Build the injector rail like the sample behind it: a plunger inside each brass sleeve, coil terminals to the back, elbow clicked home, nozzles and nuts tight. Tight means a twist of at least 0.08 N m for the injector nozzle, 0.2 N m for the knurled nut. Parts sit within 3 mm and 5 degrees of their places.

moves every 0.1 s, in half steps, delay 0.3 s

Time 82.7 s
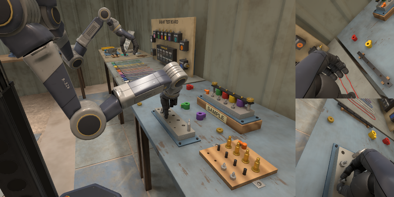C524 R514595418500600500515500599001t515535624i516559625m506544566r491541558l479540553e451565356 L470543514500600500401500484039t515480624i521425625m504426625r488425622l473423609e393546503

R506504499500594500500e455506497
R506504499500594500500r500501499l500501500
R506504499500596500500
R506504499500600500500e512496531
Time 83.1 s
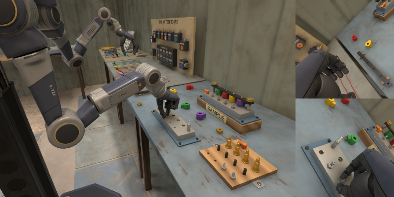C524 R514595418499600500579501561002t515535624i516558625m506545563r490542556l478541551e441567355 L470543514500600500401500484039t515480624i521425625m504426625r488425622l473423609e394546503

R506504499498606499500
R506504499497612500500
R506504499499614502500
R506504499499612502500
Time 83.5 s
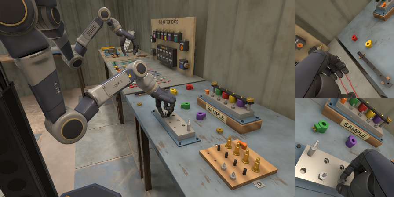C524 R514595418499600501600501493002t515535625i516558625m506545563r490543556l478542551e445565363 L470543513500600500401500484039t515480624i521425625m504426625r488425622l473423609e394546503

R506504499499612502500t504517494i502487496
R504504498499592502500
R503504500499548502500
hold
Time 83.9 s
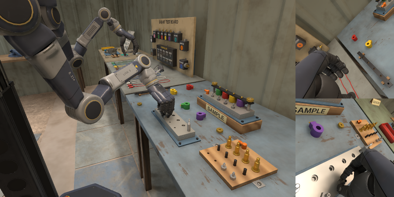C524 R515595418500600501562500421002t514534625i516558625m506545563r490543556l478542551e455558381 L470543514500600500401500484039t515480624i521425625m504426625r488425622l473423609e394546503

hold
hold
R506504499t502510497i501493497
R506504499499498502500t500501500i500499500
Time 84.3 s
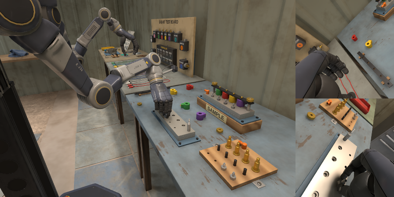C524 R514595418501600500534500406002t514535624i516558625m506545563r490543556l478542551e458555386 L470543514500600500401500484039t515480624i521425625m504426625r488425622l473423609e394546503

R506504499499494502500t500499500i500502500
R506504499500484503500t500498500i500503500
R506506499500452503500t500497500i499504500
R504506501499420502500t500496499i499505500m500500502r500499502l500499501
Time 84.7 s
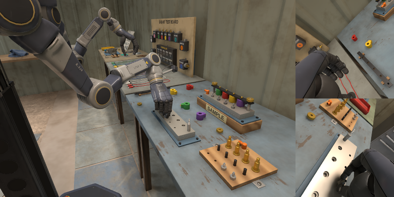C524 R515595418501600500536499407004t514533625i516559626m506545563r490543556l478542551e457555386 L470543514500600500401500484039t515480624i521425625m504426625r488425622l473423609e394546503

R502504501500400500500t501496499r500499504l501498503
R500504500500392500500m500499507l501498506
R502504501500390500500t501499500m500499504r500499506l500499503
R503504502500390500500t500501500m500497505
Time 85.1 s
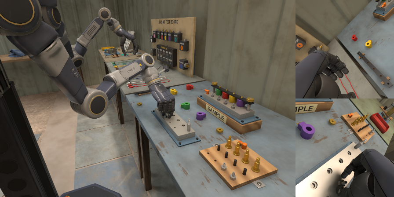C524 R515595418500600500578500437011t514529624i515564625m506545565r490542558l478541552e452562374 L470543514500600500401500484039t515480624i521425625m504426625r488425622l473423609e394546503

R503504502500394500500m500499504r500499505l500500502
R503504500500400500500r500499503
R503504500500404500500r500500502
R504504501502406501500m500501502r500500501l500500502
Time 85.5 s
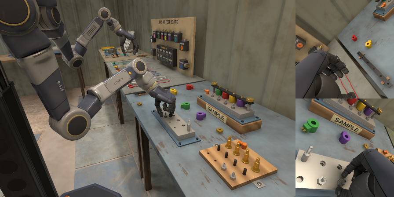C524 R515595418500600500599500514010t515528624i515565625m507542570r490541564l478540556e442566359 L470543513500600500401500484039t515480624i521425625m504426625r488425622l473423609e394546503

R504506501502404501500e508500489
R506506499500396500500
R504506498500390500500m500501501l501499501e551490498
R503504500502388501500
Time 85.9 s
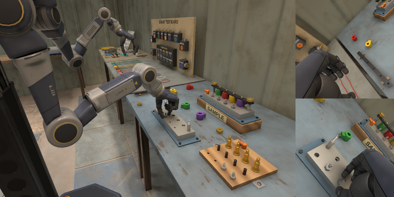C524 R515595418499600500566501575010t515529624i515565625m507543573r490540566l478540559e442566356 L470543514500600500401500484039t515480624i521425625m504426625r488425622l473423609e394546503

R503504500502388501500
R502506501500388500500
R503506500500388500500
R503504500499388502500
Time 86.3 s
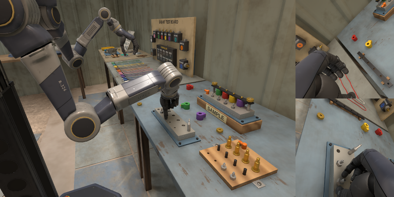C524 R514595418500600500489500599011t515529624i515565625m507544574r490540566l479539560e460562358 L470543513500600500401500484039t515480624i521425625m504426625r488425622l473423609e393546503

R506506499499388502500
R507506500500388500500
R507506500502406501500
R507506500502450501500
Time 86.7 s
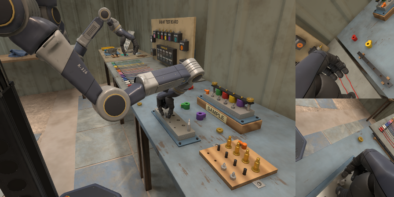C524 R514595418500600500418500558011t515529624i515565625m507544574r490540566l479539560e480549365 L470543514500600500401500484039t515480624i521425625m504426625r488425622l473423609e393546503

R507506500500486500500
hold
hold
Rt500504500i500495500
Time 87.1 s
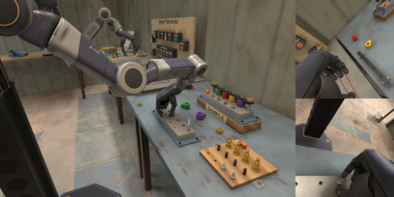C524 R514595418500600500402500518011t515529624i515565625m507544574r490540566l479539560e487541372 L470543514500600500401500484039t515480624i521425625m504426625r488425622l473423609e393546503

hold
Ri500495500
R506506502t500503500i501494500
Rt500503501i500499500
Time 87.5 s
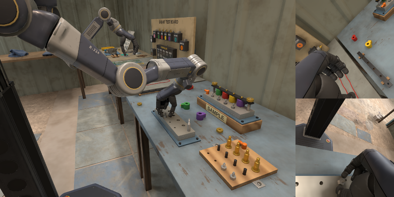C524 R514595418500600500402500518007t515531624i515562626m507544574r490540566l479539560e487541372 L470543513500600500401500484039t515480624i521425625m504426625r488425622l473423609e393546503

Rt500503500
Rt501501500i501495499
Rt501506498i502488497m500500498r500500498l500500499
Rt501512495i503482494m500500497r500500497l500500497
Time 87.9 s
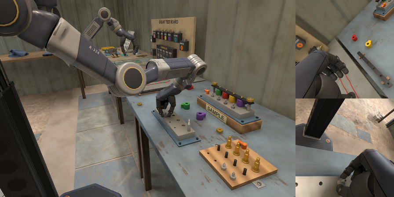C524 R514595418500600500402500518004t515534625i515561626m507544574r490540566l479539560e487541372 L470543513500600500401500484039t515480624i521425625m504426625r488425622l473423609e393546503

Rt501514495i503482493m500500497l501500497
R509506502500516500500t502515495i503482494m500500497r500500497
R507506500500558500500m500500497r500500497l501501497
R507506500500596500500t502515495m500500497
R506506499500612500500m500500497r500500497
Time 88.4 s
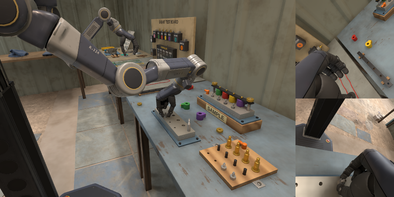C524 R514595418500600500403500523002t515534624i516558626m507544571r490540563l479539557e486542371 L470543514500600500401500484039t515480624i521425625m504426625r488425622l473423609e393546503

R506506499500614500500i502483493m500500497r500500497l500500498
R506506499502614501500
R507506500500612500500m500500497r500501498l500500498
R506506499500612500500
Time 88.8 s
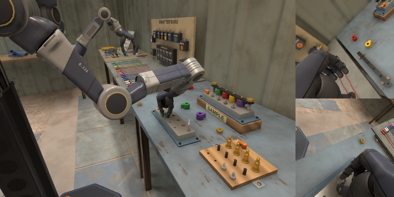C524 R514595418500600499445500584002t515534624i516557626m507544567r490540560l479540554e471556361 L470543513500600500401500484039t515480624i521425625m504426625r488425622l473423609e393546503

R506506499500612500500
R507506498500608500500i503484494m500501498r499501499l500501499
R506506499500604500500
R504506498500600500500e433510493
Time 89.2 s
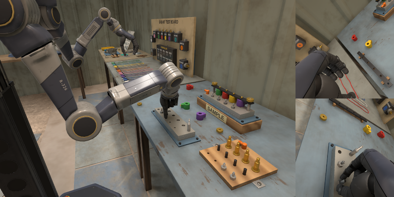C524 R514595419499600500526500596002t515534624i516557626m507544564r491541558l479540552e451565357 L470543514500600500401500484039t515480624i521425625m504426625r488425622l473423609e393546503

R504506498500596500500r500501499l500501499
R504506498498594499500
R504506498498596499500
R504506501499600502500e511496533
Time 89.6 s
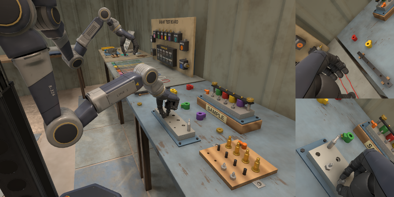C524 R515595418499600501585500552003t515534624i517557626m507545563r490542557l478541551e440567356 L470543513500600500401500484039t515480624i521425625m504426625r488425622l473423609e394546503

R506506499499606502500
R504506498499612502500
R504506498500614500500t505516495r500501499
R503506500499612502500
